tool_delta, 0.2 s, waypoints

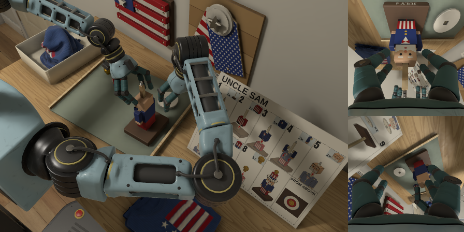R 13 697 599, -11 98 19, -89 -2 -46, 87, tips 19 -52 131, 19 52 131, -19 52 131, -19 -51 131. L -118 752 665, 43 85 -30, 57 1 82, 62, tips 19 39 131, 19 -39 131, -19 -39 131, -19 39 131. Base. Camera 935, 0 80 61, 100 1 0

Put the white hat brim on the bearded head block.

R441486518508517542501t500500500i500500500m500500500r500500500 L533501458500502500499t500501500i500500500m500500500r500501500 B500500500
